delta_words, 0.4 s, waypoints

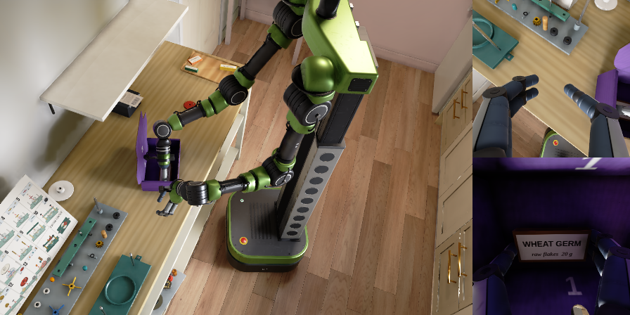R -183 1553 1032, 0 100 0, -11 0 99, 107, tips 0 -61 147, 12 63 147, -12 62 148. L -169 1432 793, -58 81 -12, -20 0 98, 39, tips 0 29 145, 12 -28 146, -12 -28 146. Base. Camera 2434, 7 80 59, 100 -9 0

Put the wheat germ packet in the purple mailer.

R right 1 up 39 open 8t500495500i500505500m500505500 L right 0 close 1t500499500i500500500m500500500 B500500500
